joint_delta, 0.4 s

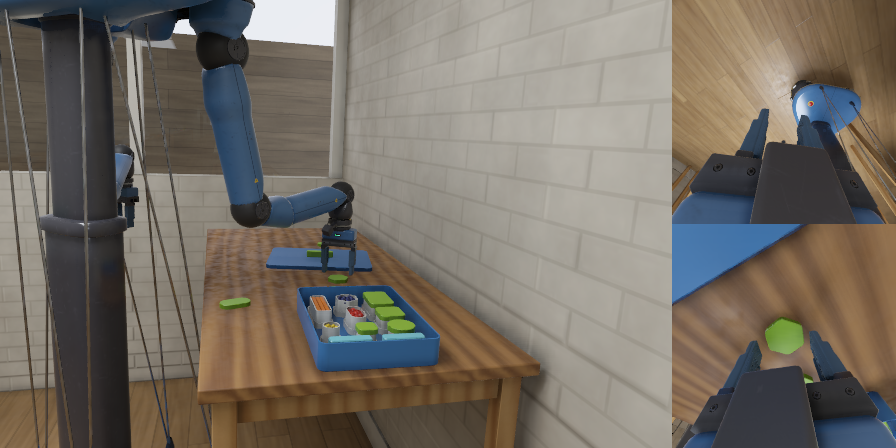R joints 18 7 92 0 -99 -31, 457 -339 36, -1 0 -100, 22 -97 0, 70. L joints 36 -5 119 0 -114 -36, 329 399 108, 0 0 -100, 0 -100 0, 42. Torso joints 788. Base. Camera -833 -949 434, 89 43 -18, 44 -90 4

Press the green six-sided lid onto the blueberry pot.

R501499471498535499500 B500500500
